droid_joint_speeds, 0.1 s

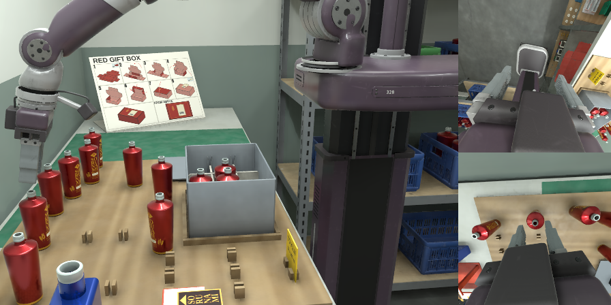R joints 82 55 31 38 0 43 0, 147 -771 989, 3 -22 -97, -99 -14 0, 43. L joints -31 36 -12 130 0 26 31, 351 12 1072, 0 0 -100, 0 -100 0, 94. Torso joints 841. Base. Camera 912 -492 1277, -94 11 -33, 11 99 0

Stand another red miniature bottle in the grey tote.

[0.01, 0.03, -0.02, -0.02, 0.00, 0.02, -0.01, 0.55, 0.00, 0.00, 0.00, 0.00, 0.00, 0.00, 0.00, 0.00, 0.000, 0.000, 0.000, 0.00]
